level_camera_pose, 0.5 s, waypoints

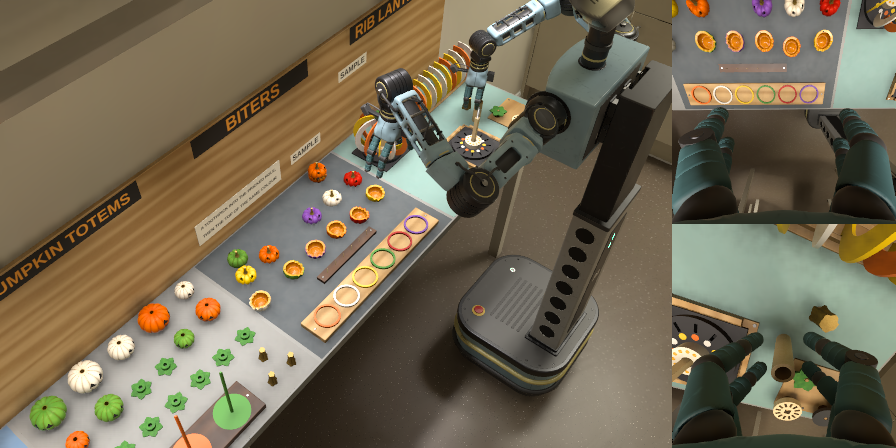R 439 1434 1811, 0 100 0, 33 0 94, 41, tips 19 -29 131, 19 28 131, -19 28 130, -19 -28 130. L 118 1174 1262, 0 100 0, 64 0 76, 112, tips 19 66 131, 19 -66 131, -19 -66 131, -19 66 131. Base. Camera 1514, -1 75 66, 100 2 0
R610858703500600500533500594041t500500500i500500500m500500500r500500500 L529794566500600500564500576112t500500500i500500500m500500500r500500500 B500500500

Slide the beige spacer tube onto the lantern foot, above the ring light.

R610859703500600500533500594044t500499501i500503501m500502501r500498501 L529794565500600500565500576112 B500499500
